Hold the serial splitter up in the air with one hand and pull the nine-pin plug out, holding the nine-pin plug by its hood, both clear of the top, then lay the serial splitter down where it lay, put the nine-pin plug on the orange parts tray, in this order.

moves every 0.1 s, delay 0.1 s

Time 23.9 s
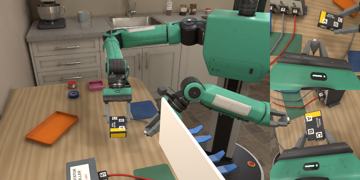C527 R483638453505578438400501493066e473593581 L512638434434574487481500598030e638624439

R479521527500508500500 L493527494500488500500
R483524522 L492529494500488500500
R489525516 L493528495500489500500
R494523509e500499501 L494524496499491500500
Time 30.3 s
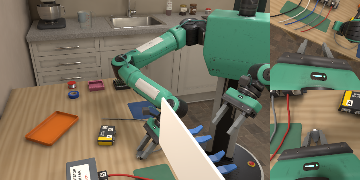C527 R506659431444579475459500591030e488608522 L571621419442574467451500587054e686621425

R498483504500500500490
R495472507
R490464511
R482461515
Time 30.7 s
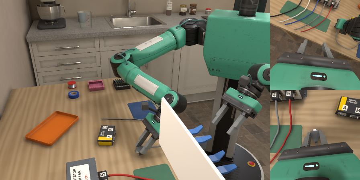C527 R504650433444579475459500591030e485604525 L571621419442574467451500587054e686621425

R472462519
R463468522500499500500
R457478523500498499500e483483537
R454486523501498499500
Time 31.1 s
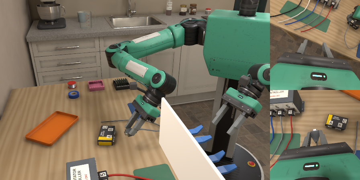C527 R493637440444579475458500591030e479598534 L571621419442574467451500587054e686621425

R452493523501498499500
R451497523500498499500
R452498523500498499500
R452498523501498499500
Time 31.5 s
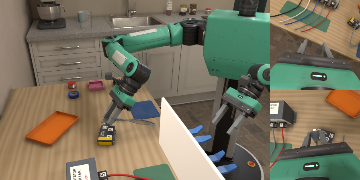C527 R469633451447580473455500589030e473593556 L571621419442574467451500587054e686621425

R451498523501498499500
R451498523500498500500e497491530
R452498523500498500500
R452499523500497499500
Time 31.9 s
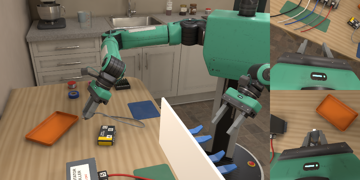C527 R447633461449581472452500588030e471589569 L571621419442574467451500587054e686621425

R452502522501497498500
R453508520501497499500
R454516517 L501500500
R458524513
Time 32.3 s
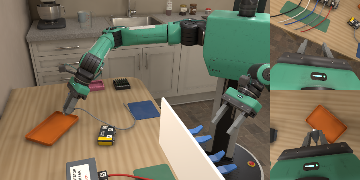C527 R428635468452583472449500586030e472589575 L571621419442574467451500587054e686621425

R465531508
R474534503
R483533500500500500500e501509486
R490526499
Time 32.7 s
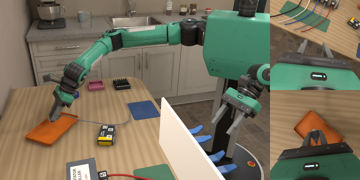C527 R412648472452583471448500586030e472593574 L571621419442574467451500587054e686621425

R495518498
R497511499
hold
hold
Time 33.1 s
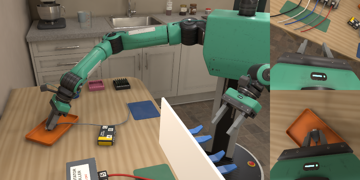C527 R408657471452583471448500586030e472595570 L571621419442574467451500587054e686621425

hold
R502501500500500500524
hold
hold
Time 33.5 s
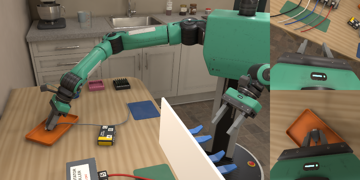C527 R408658471452583471448500586052e472595570 L571621419442574467451500587054e686621425

hold
R502495501
R504486503
R506474504
